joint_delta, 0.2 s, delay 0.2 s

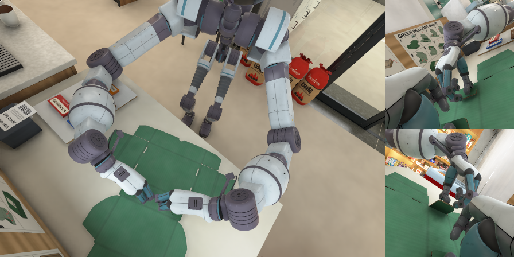R joints 102 33 -56 75 103 -58 -45, 910 -54 19, 11 35 -93, 30 88 36, 13, tips 23 35 133, 26 82 135, 8 54 93. L joints 99 28 -43 74 96 -67 -45, 914 50 55, 11 -36 -93, -27 89 -38, 12, tips 24 -36 133, 26 -81 135, 9 -54 93. Torso joints 268. Base. Camera 1017 53 740, -52 -4 -85, -33 93 16

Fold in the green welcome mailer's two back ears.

R572512477500491439553499t501501500i500500500m500500500 L482486492496488521492499t500500500i500499500m500500500 T501 B500500500
